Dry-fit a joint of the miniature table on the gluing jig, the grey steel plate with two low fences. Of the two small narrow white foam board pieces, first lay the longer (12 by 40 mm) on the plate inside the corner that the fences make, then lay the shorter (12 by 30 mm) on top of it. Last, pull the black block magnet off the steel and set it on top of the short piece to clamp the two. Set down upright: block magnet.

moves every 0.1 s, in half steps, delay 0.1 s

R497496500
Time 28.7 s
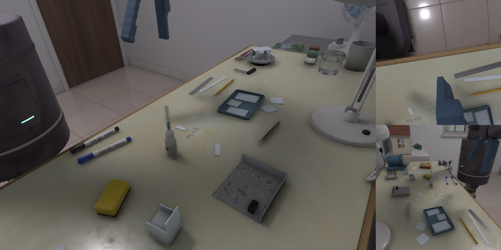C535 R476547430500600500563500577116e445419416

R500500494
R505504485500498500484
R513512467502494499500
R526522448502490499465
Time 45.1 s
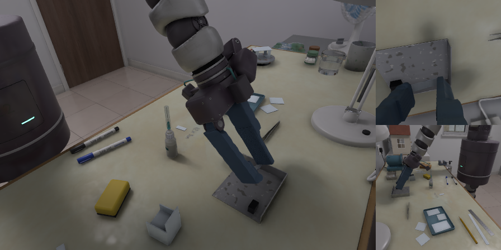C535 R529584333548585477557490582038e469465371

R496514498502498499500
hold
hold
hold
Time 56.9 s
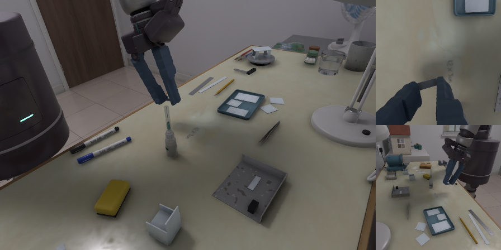C535 R489574378526594480588468466027e456443406

R581486407485452495500
R578492410483452496500
R578496413482452495500
R572500415482450495500
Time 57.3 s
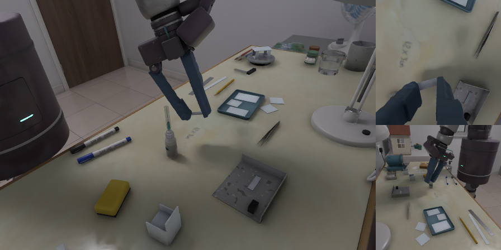C535 R507573359534592481594466503027e464444385

R564502422479450494500
R560506429479452494500
R552512438479452494500
R546514443476452494500
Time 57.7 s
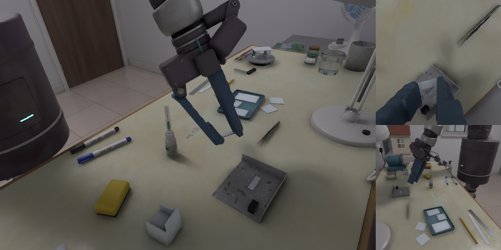C535 R519575344541590483587467537027e468448373

R541518450476452494500
R531524459476454494500
R523528466476454494500
R517528480476460494500
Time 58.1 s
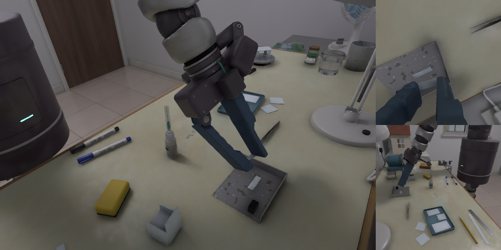C535 R527580334549586484567475570027e470457364

R509530489482470495500
R500530497492484497500
R497526500
R498512501499498498500
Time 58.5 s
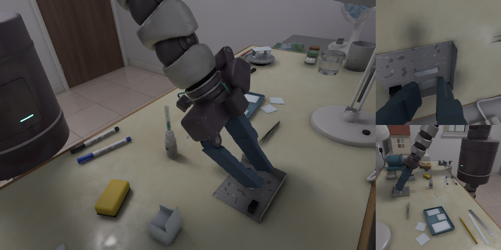C535 R529588331553583485553481583027e468469364

hold
hold
R498496501
R498498501
R498500501502500499500
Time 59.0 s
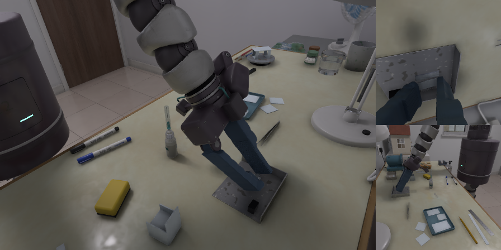C535 R529589331554583484552482583027e468470364

R498502501
R500504500
R500504500500498500500
R497502500
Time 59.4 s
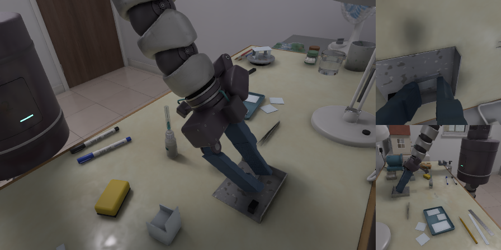C535 R529590332554583485552481583027e468472363

R497502500
R497504500
R497504500
R497496500500500500497
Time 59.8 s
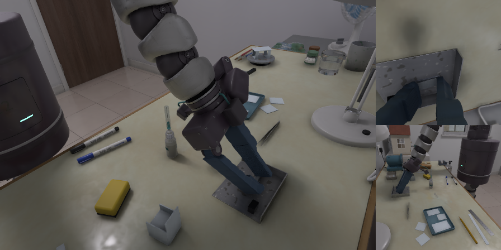C535 R529591332554583485551481584027e467473363

R497496500500500500496
R499496498500500500509
R497496500500500500490
hold
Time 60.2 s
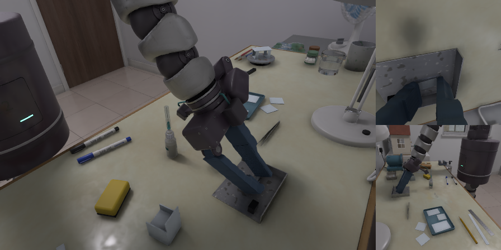C535 R529591332554583485551481584027e467473363

R498496501500500500509
R499496498502500499510
R497498500502500499504
R496498498
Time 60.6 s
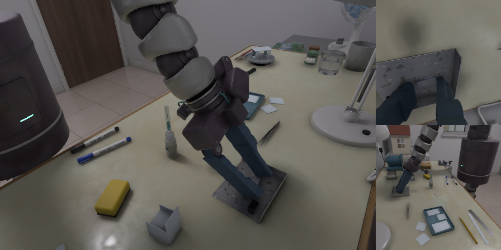C535 R529591332554583486551481584033e467472362

R498494501
R500488503
R500488503
Re510490494
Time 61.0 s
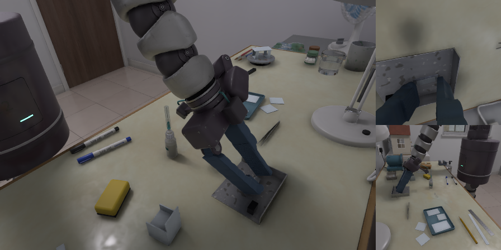C535 R529590332554583486551480584031e468471363

Re512492489
Re511492488
R498496501e512490487
Re514492482
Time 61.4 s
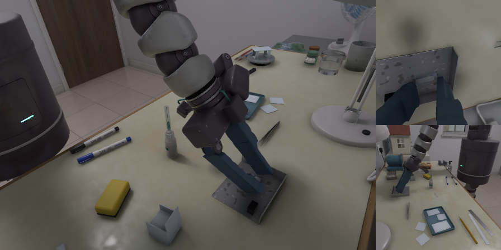C535 R530590332555583486551480584031e470469360

hold
Re505494482
Re508494479
hold
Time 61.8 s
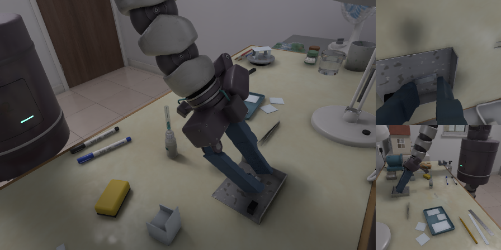C535 R530590332554583486551481584031e472468357

Re506496476
Re503496470
Re499496474
R500494500
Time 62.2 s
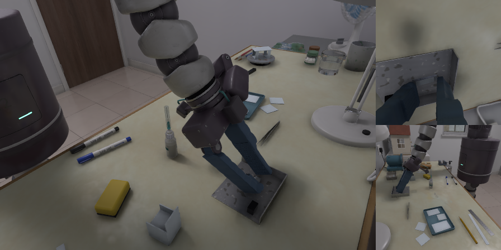C535 R529590332554583486551481584031e473467354

Re496498477
Re493498471
hold
hold
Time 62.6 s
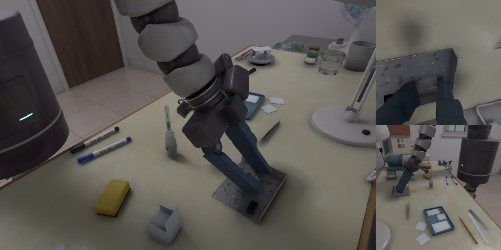C535 R530590332554583486551481584031e472467349

Re489500472
hold
R496496501500500500496
R497486500500500500500
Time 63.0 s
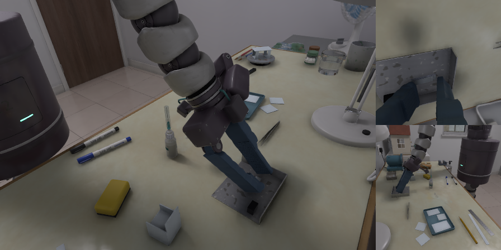C535 R530590332554583485551481584031e471467346

R496478495503502503500
R491476487509502511500
R486480475516504518500
R482488465520504523500
